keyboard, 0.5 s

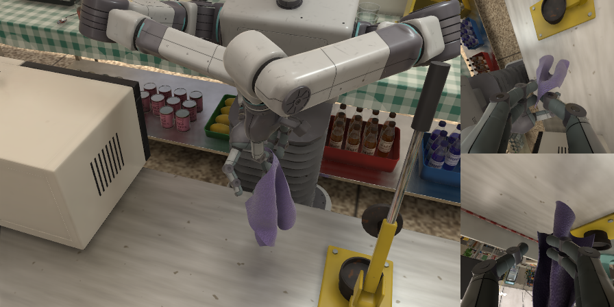R 43 644 622, -5 70 -71, 94 27 20, 28, tips 0 -23 145, 12 22 146, -12 22 147. L 83 519 599, 19 95 24, -58 31 -75, 0, tips 0 7 147, 12 -7 148, -12 -6 147. Camera 1602, 0 66 75, 100 0 0

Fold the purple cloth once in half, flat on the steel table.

R> a2 f16 s22 x1
